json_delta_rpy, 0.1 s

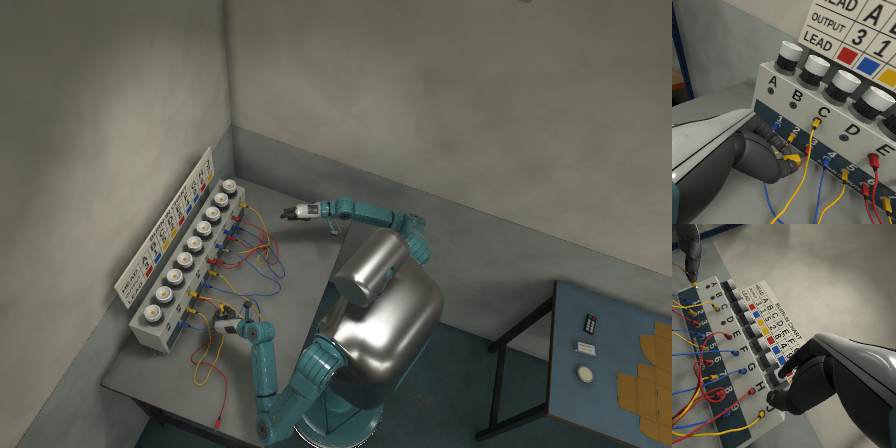R 518 -168 247, 65 29 -70, 40 66 63, 13, tips 15 27 124, 16 66 126, 6 44 74. L 461 222 152, 68 -49 -54, -41 -87 27, 0, tips 15 -37 124, 16 -59 125, 7 -44 64. Base. Camera -80 610 1726, 25 -50 -83, -78 -62 14

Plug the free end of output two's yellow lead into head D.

{"left": {"position": {"x": 11.4, "y": -9.1, "z": 2.6}, "rotation": {"roll": -0.8, "pitch": 0.2, "yaw": 5.8}}}
